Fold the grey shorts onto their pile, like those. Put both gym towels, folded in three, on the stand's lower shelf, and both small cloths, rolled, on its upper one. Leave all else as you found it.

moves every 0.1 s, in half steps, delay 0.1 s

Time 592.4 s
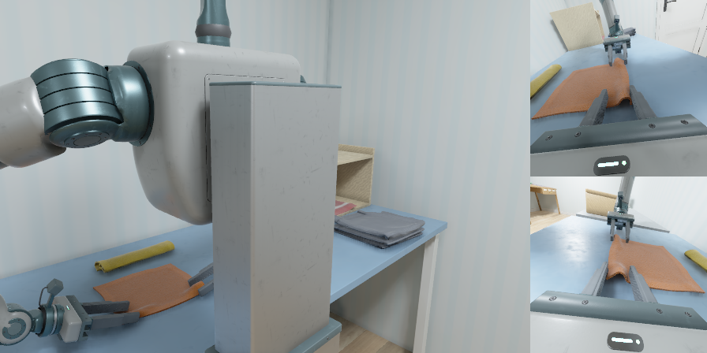C512 R449637495426530441437496577050e533549572 L415637466569530565567505426051e331548390

R507504495500500497494 L503502493497500500494
hold
R505506497501498496494 L504502495498500499494
hold
R505506497501498498494 L504502495499502502494
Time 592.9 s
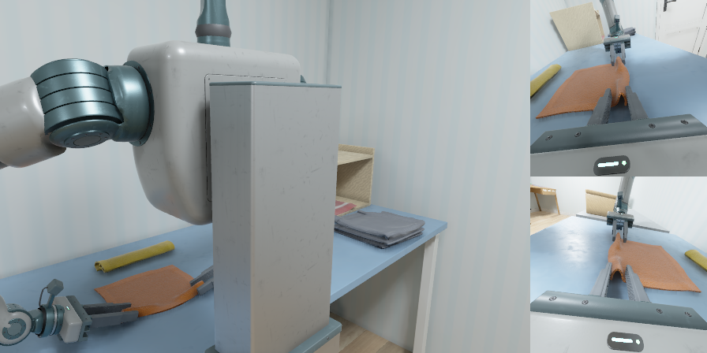C512 R449637494425530441437496577033e534549572 L415637465569530566568505426033e331548390

hold
L501504496497500500497
R504506498501500496500
hold
hold
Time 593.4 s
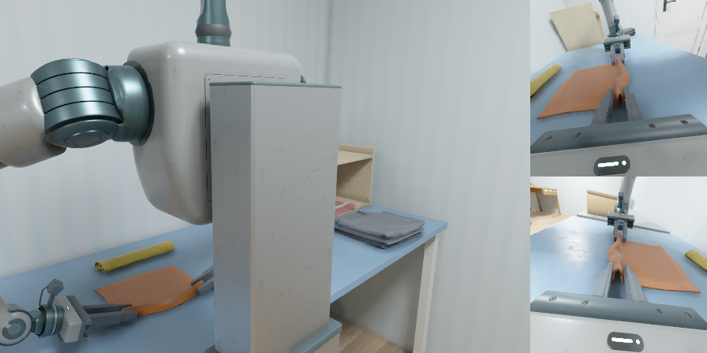C512 R449637494426530440436495577027e533549572 L416637465569530565567505426025e331548390

hold
R505504497500500497494 L502502494499500502495
hold
R508504496500500497494 L503502493499500502494
L503500493
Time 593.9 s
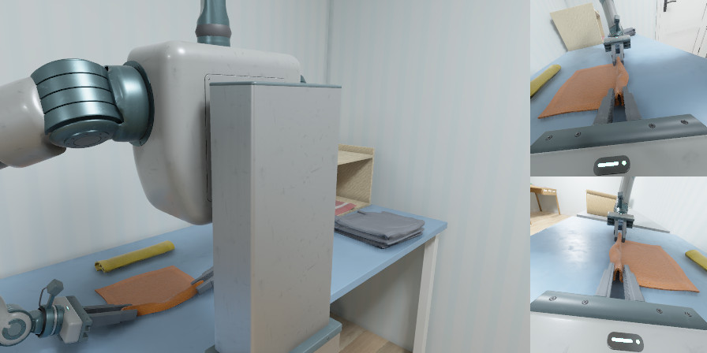C512 R450637494425530440437496577021e534549572 L416637465569530566568505426020e331548390

R508502496502500497495 L503500493497502500495
hold
R505500497502500497497 L504498495500500500497
R505498497 L504496495500500500500
R505498497501498498497
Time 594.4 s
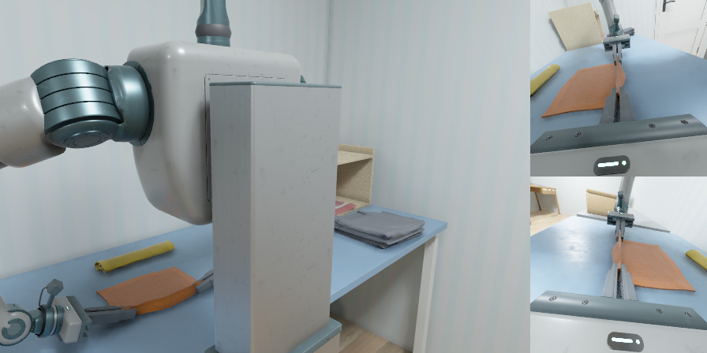C512 R450637494425531441437496577007e535549572 L416637464570530565567504426006e331547389

R504500498
L501500498500500500497
R501500498500500500500
hold
R501500498500500500504 L501498498500500500504
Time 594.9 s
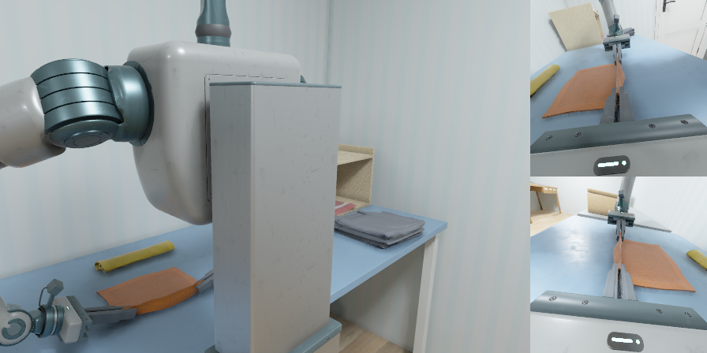C512 R451637494426531440436496577005e535548572 L416637464570530565567504426005e331548389

hold
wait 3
R502488501505502504500 L498490499505500504500
R502476501508502509500 L497480498509498507500
R503466502511502512500 L497470498513498510500
R502462501514500514500 L497464498516500512500
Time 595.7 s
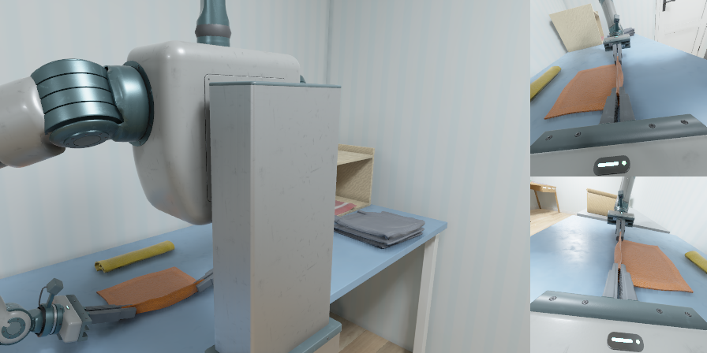C512 R451636494425531441437494577005e537548571 L416636464569530566567507426005e331547387

R500460503518500517500 L496460499518500517500
R498458503521498519500 L496456502521502519500
R497456507524498522500 L495454503524500522500
R494452508527496524500 L493452505528500522500
R494450511531496525500 L493450505530500524500
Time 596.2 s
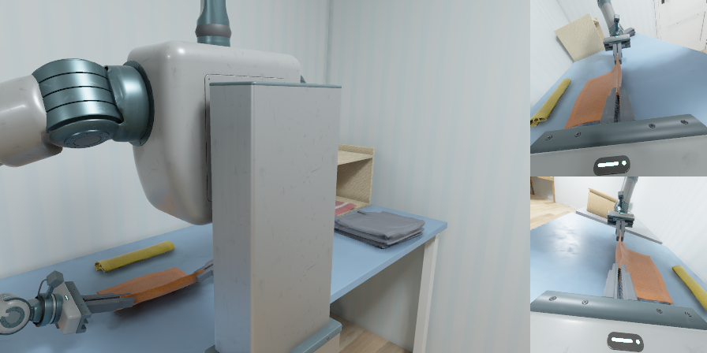C512 R450628495422529445438477575005e545545570 L415628465566529570565524428005e331544378

R493450509531498525500 L492450507530500527500
R494450511532498528500 L492450507532500528500
R493452512532498528500 L494452508533500529500
R493454512533498529500 L492454507533500529500
R493456512533498529500 L493456509533500529500
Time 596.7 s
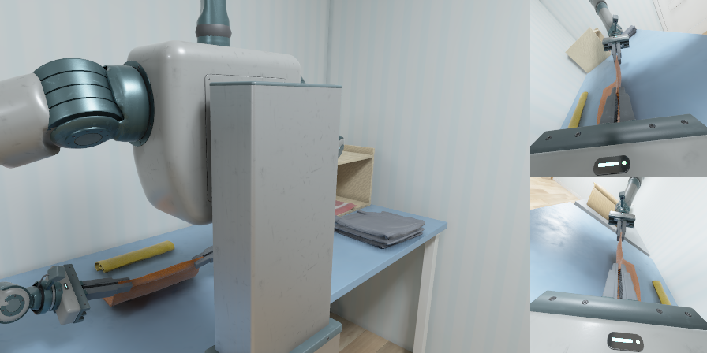C512 R448618497418526449443450566005e553542569 L414618466561526575558550436005e332544367

R493458509533498529500 L493458509532498531500
R493458512533498529500 L493460509532498531500
R493460512535498530500 L491458508533498532500
R492460514536498532500 L493460509535500530500
R492462514535498533500 L491460511536500532500
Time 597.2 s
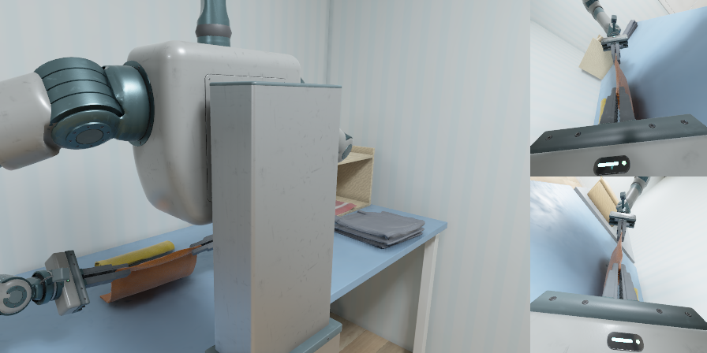C512 R447609500414520453455426550005e559541566 L412609469555520581545574451005e336545358

R492462514535498533500 L491462511536498532500
R492464514535498533500 L491464511535498533500
R492466514535500533500 L493466509535498533500
R493468512535500533500e504500498 L493468509537498534500
R493472512535500533500 L494472511535498533500
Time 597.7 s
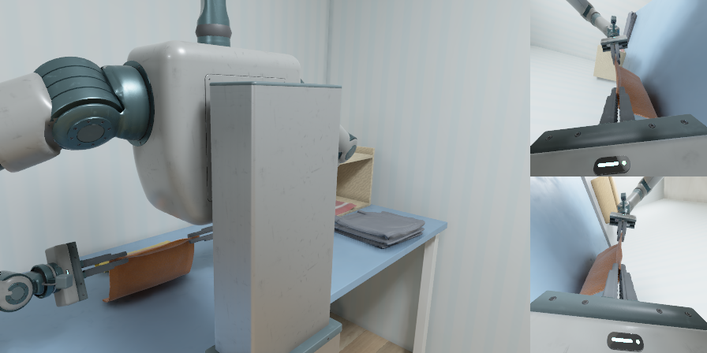C512 R444602503411511456474408528005e562541565 L410602471551512585526592472005e339548353

R493472512536498532500 L494474511535498533500
R494476513535498533500 L495476509535498533500
R494476513535498533500 L495476509536498532500
R496476512535498533500 L495476509536498532500
R496476512535500533500 L497476507535498533500
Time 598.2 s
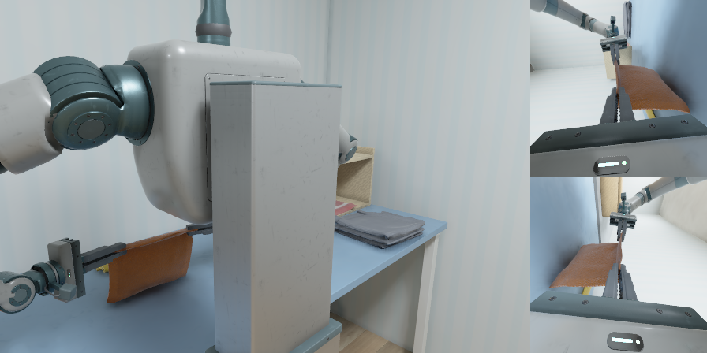C512 R443597506410502456496400504005e562542564 L409597474549502587503600496005e342551351

R496476512535500533500 L495476509535498533500
R496478512535498533500 L497478510535496533500
R494478513535498533500 L497478510535498533500
R497480513535498533500 L498480509535498533500
R496480512534498535500 L498480509535498533500e503514512
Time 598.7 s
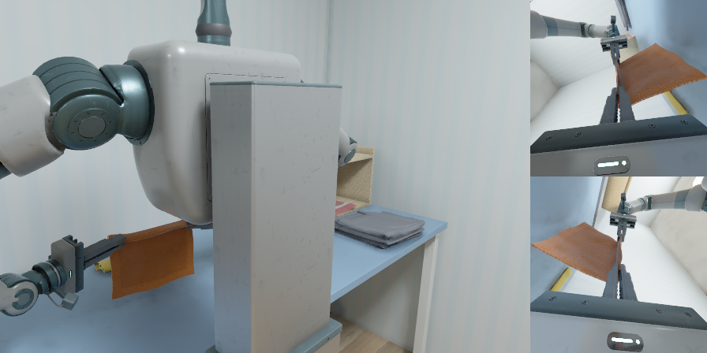C512 R441592508411492454520404479005e562543564 L408592476548491587480596521005e344555351

R497484513534498535500 L498482509535498533500e503516515
R497484510534500535500 L498484509535498533500e502516517
R498486512534500535500 L498488509535498533500
R500488510534500535500 L499490507534498535500
R500492510534500535500 L501490508534498535500
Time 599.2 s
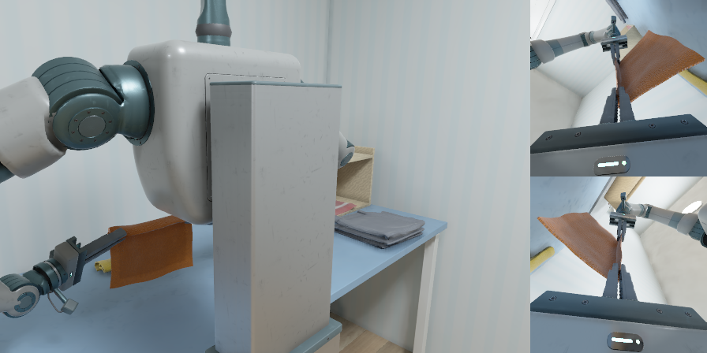C512 R440589511415482450542420458005e559546564 L407589479551482584458580542005e345559354

R500494510534500535500 L501494508534500535500
R501496508535500533500 L499496507535500533500
R501498508535500533500 L499498507535500533500
R504498508535500533500e479512504 L502498507535500533500
R504498508532500533500 L502498507533500532500
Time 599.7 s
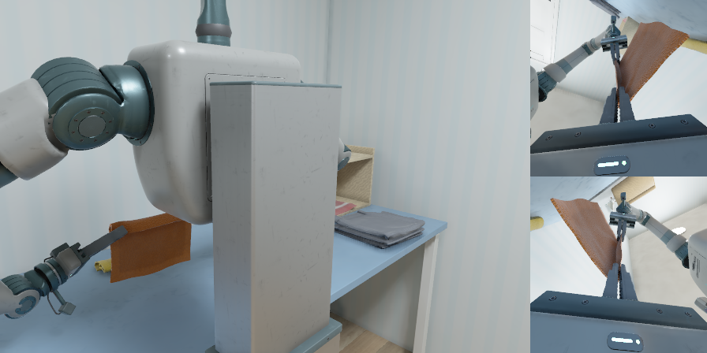C512 R440588513421475445558444441005e557549564 L407588481556475579441556559005e345562358

R503498505524500524500 L502498504524500524500
R500498503
hold
hold
hold
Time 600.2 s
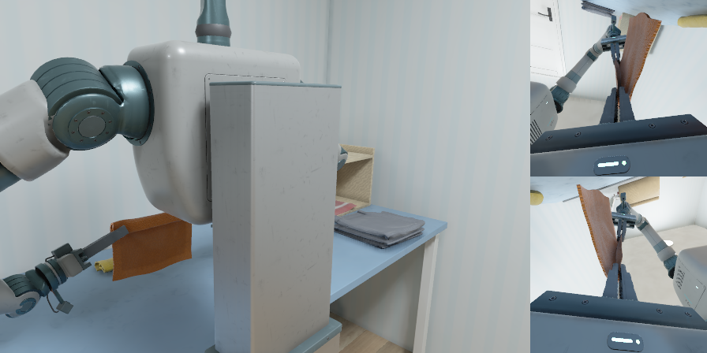C512 R440588515425472441566463434005e554550564 L407588482560472575434537566005e346564361

hold
hold
hold
hold
hold
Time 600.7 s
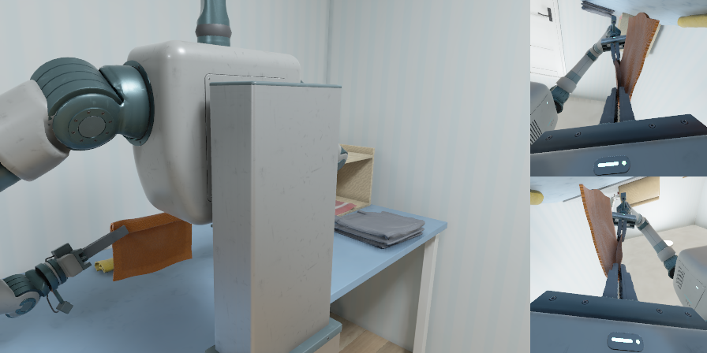C512 R440588515425472441566463434005e554550564 L407588482560472575434537566005e346564361

hold
hold
hold
hold
hold
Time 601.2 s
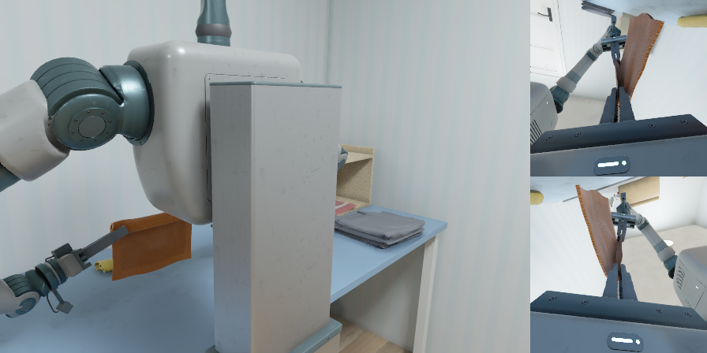C512 R440588515425472441566463434005e554550564 L407588482560472575434537566005e346564361

hold
hold
hold
hold
hold
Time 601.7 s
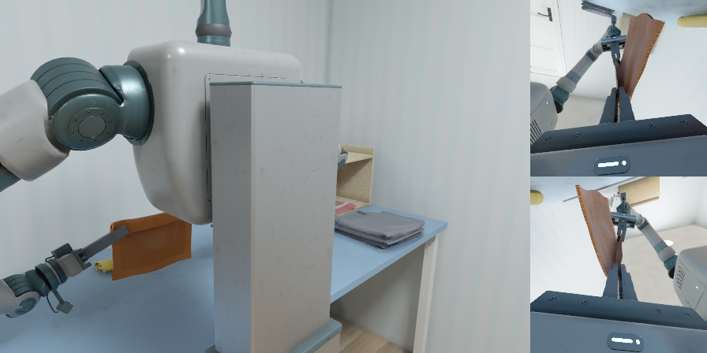C512 R440588515425472441566463434005e554550564 L407588482560472575434537566005e346564361

hold
hold
hold
hold
hold
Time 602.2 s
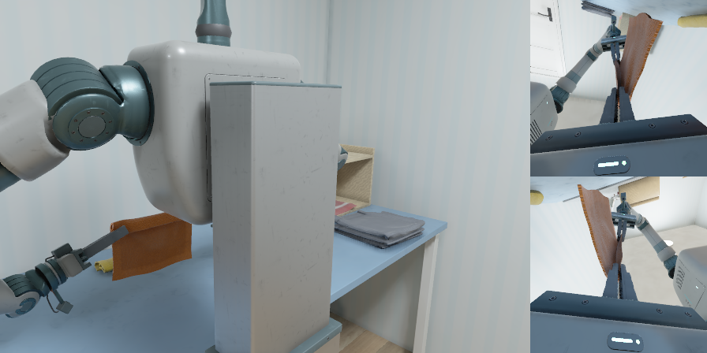C512 R440588515425472441566463434005e554550564 L407588482560472575434537566005e346564361

hold
hold
R501498498502500504500 L501498498503500502500
R502498504511500512500 L500498503511500512500
R502498507521500522500 L499498507522500520500
R501498511530500529500 L500498510530500529500
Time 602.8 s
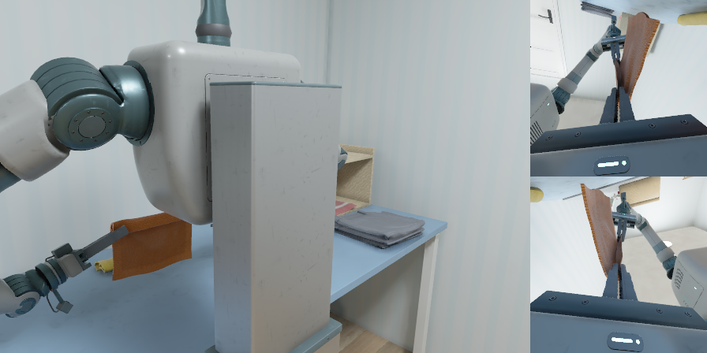C512 R440588515425472440567467433005e554551564 L407588482561472574433533567005e346565361

R501498511532500533500 L500498513533500532500
R500498513534500535500 L501498511534500535500
R501498511534500535500 L500498510534500535500
R501498511534500535500 L501498508535500536500
R503498510534500535500 L500498510535500533500
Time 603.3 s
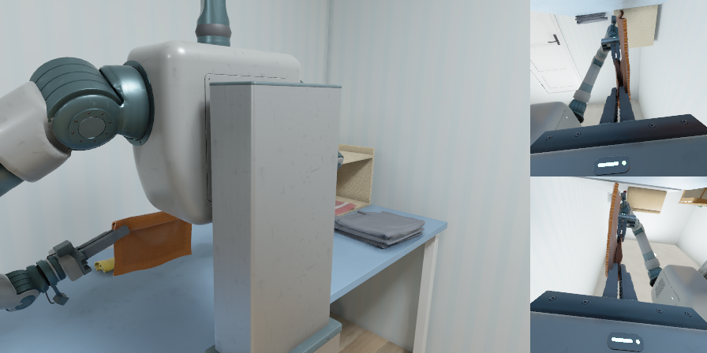C512 R440588518432470433571500429005e551553564 L407588485568470567430501571005e346567366

R503498510534500535500 L503500510535500533500
R503498510534500535500 L503500510535500533500e496504530
R503500510535500533500 L504498508535500533500
R504498508535500533500 L502498507534498535500
R504500508534500535500 L502500507534500535500
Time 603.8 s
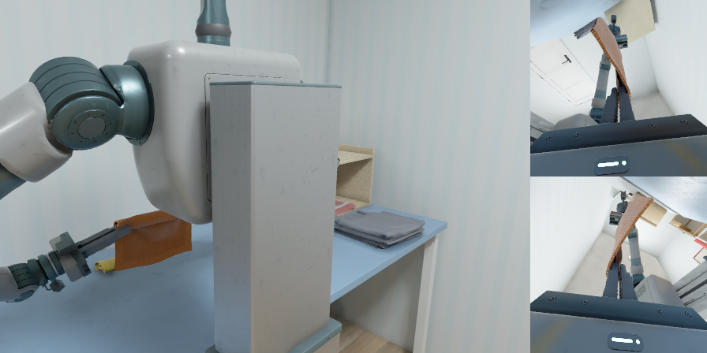C512 R440588520439471426567530433005e548554565 L408588487574471561433470568005e346568372

R504500508534500535500e484498508 L502500507534500535500
R504502508534500535500 L502502507535500533500
R505504507534500535500 L502504507535500533500
R503506505534500535500 L503506505535500533500
R503508505534500535500 L503508505534500535500
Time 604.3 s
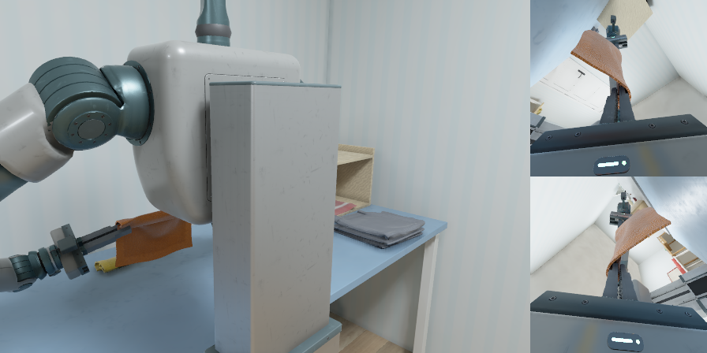C512 R441588522446476419555563445005e546554566 L408588489581476554445437555005e345569376

R505510507535500533500 L503510505534500535500
R505512507535500533500 L503512505534500535500
R505512507535500533500 L503514505534500535500
R505514507534500535500 L503514505534500535500
R503514505534500535500 L503514505535500533500
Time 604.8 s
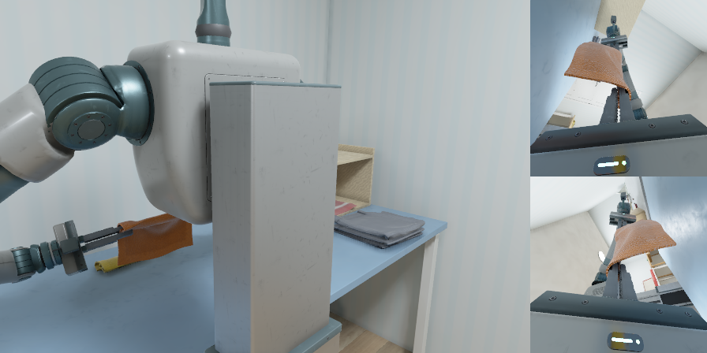C512 R442591524451485414537586463005e544554566 L409591491586484549464414537005e345569379

R503514505532500533500 L503514505533500532500
R503510502523500523500 L503510502524500524500
R502504501513500513500 L503506500
hold
R501498498
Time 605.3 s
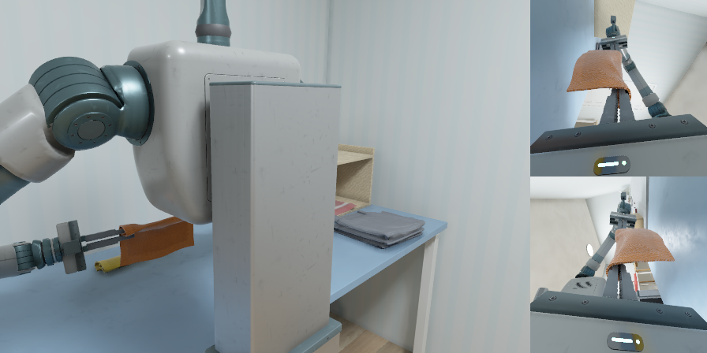C512 R442593525453491412521595479005e544554566 L409593492588491547479404521005e345570381

hold
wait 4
R503504500511500512500 L501504498513500510500
R504510501523500523500 L503510500524500522500e497496510
R505516504532500531500 L503514502532500531500e497496510
R505516504533500532500 L505516504532500533500
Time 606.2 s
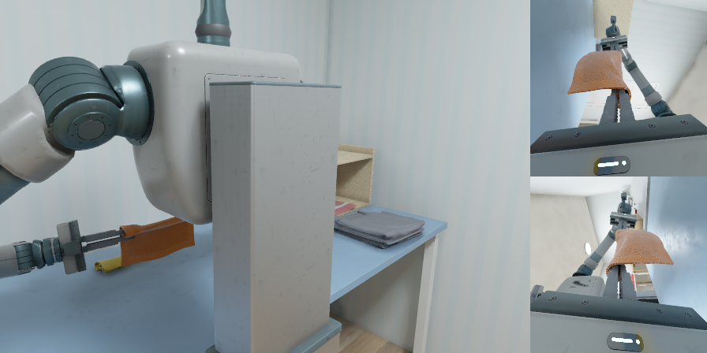C512 R442594525453493412516597484005e544554566 L409594492588493546484403516005e345570381

R505518504535500533500 L505516504534500535500
R506518502535500533500 L504516501534500535500
R506518502534500535500e506494502 L504518501534500535500
R506518502534500535500 L504520501534500535500
R506520502534498535500 L504522501534500535500
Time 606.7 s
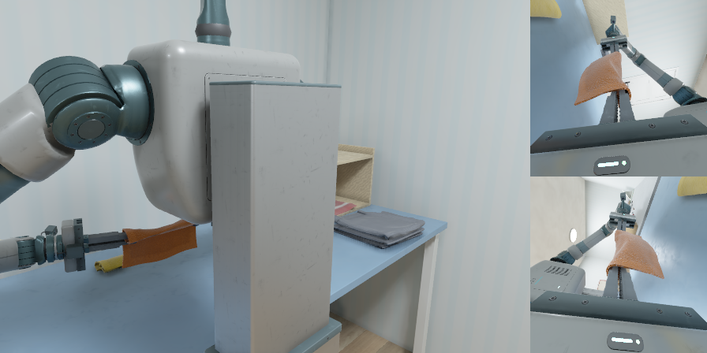C512 R443598526453503412492599508005e546554566 L410598493589503546508401492005e345569381

R506522502535500533500 L504522501535500533500
R506522502535500533500 L504522501535500533500
R506522502535500533500 L504522501535500533500
R506522502535500533500 L506522499534500535500
R506520499533500532500 L503522500532500533500
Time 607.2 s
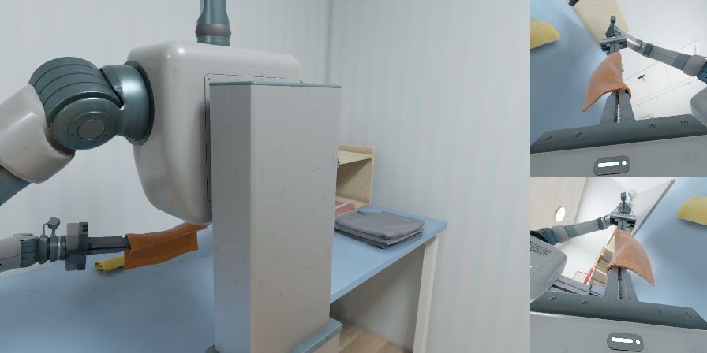C512 R444603527452513414469590531005e549553565 L411603494587513548531410469005e346571380

R503520500532500533500 L503520500532500533500
R503520500532500533500 L503520500533500532500
R503518500532500533500 L503518500535500533500
R503518500534500535500 L501518498535500533500
R503518500532500533500 L501518498535500533500
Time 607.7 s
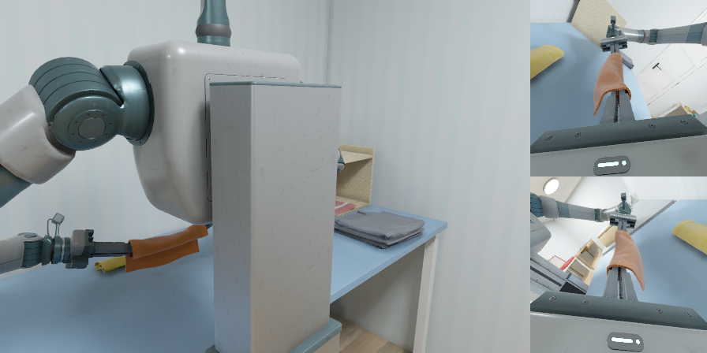C512 R445607527447521418450571550005e553553563 L412607494583521552550429450005e347572377

R504518498532500533500 L501518498533500532500
R503516500531500535500 L501518498535500530500
R503516500531500535500 L502516497535498530500
R503516500531502535500 L502518497535498530500
R502516497529502534500 L501516498533498529500e516512480
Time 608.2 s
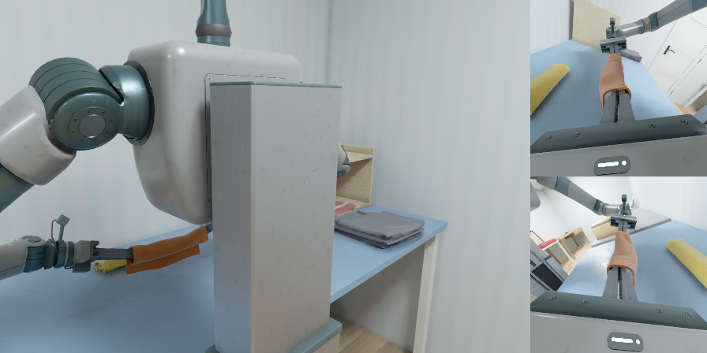C512 R445611528442525423436544563005e557555560 L412611495577526558563456436005e350574373

R501512498521502525500 L501510498525500520500e512508489
R501506498 L500504497514500511500
hold
hold
hold
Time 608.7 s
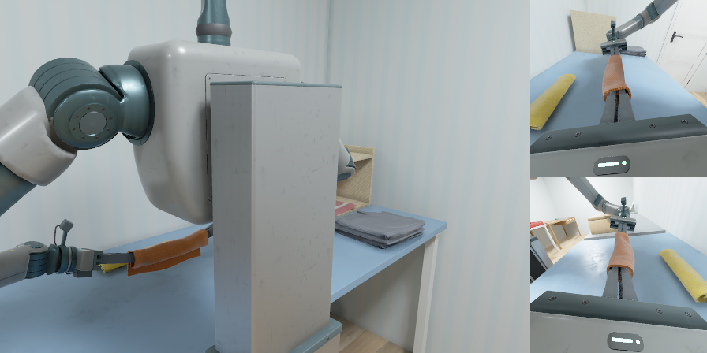C512 R445614528437526427431525568005e560556558 L412614495574526563568475431005e352576370

hold
hold
hold
hold
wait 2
R500510500 L500512497
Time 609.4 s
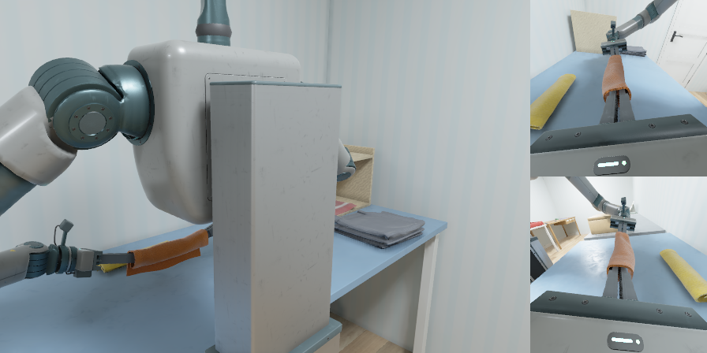C512 R445614528437526427431525568005e561556558 L412614495574526563568475431005e352576370

R500524500 L500524497503500500500
R499534502499500502500 L498534499
R499536502e480522497 L497536500
R496534505500500503500 L498534503
R495530506 L495532506501500498500
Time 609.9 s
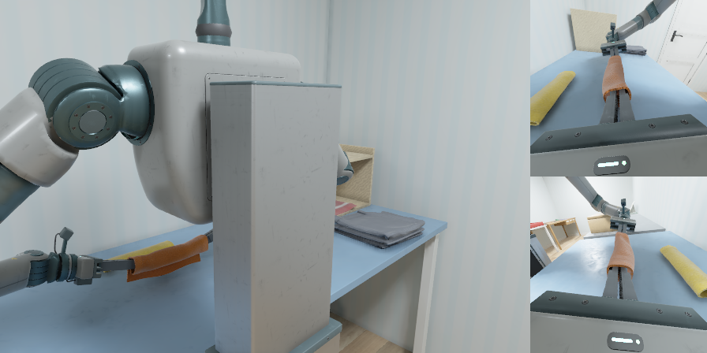C512 R445619528437525427431525568005e559559557 L412619495574525563568476430005e355579371

R493528509 L491528508
R490526513 L488526511
R485524516499500502500 L483524515502500501500
R482522519 L481522518
R481520521 L481520521503500500500
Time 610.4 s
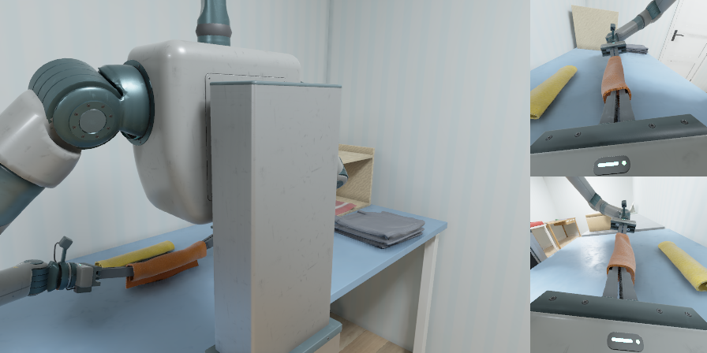C512 R443625531437524426431525568005e554563556 L410625497574524563567475430005e358582374

R481518521502500501500 L479518519
R481516521 L479518519
R479516519503500502500 L479514519503498502500
R479514519 L478514521
R479514519502500504500 L479514519503500502500
